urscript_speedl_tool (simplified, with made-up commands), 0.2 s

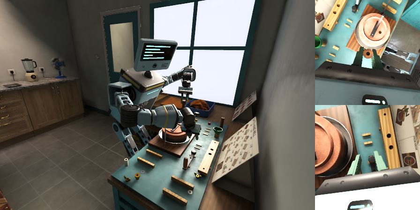R 238 516 787, 34 88 34, 84 -12 -53, 38. L 213 377 1062, -15 87 -48, -95 0 30, 23. Base. Camera 651, 0 35 94, 100 -1 0

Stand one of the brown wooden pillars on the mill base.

right: speedl(in_tool([0.000, 0.000, 0.000, 0.00, 0.00, 0.00]), a=5)
right: rq_move(168)
left: speedl(in_tool([-0.014, 0.000, 0.039, 0.00, 0.00, 0.00]), a=5)
left: rq_move(254)
set_base([0.000, 0.000, 0.00])
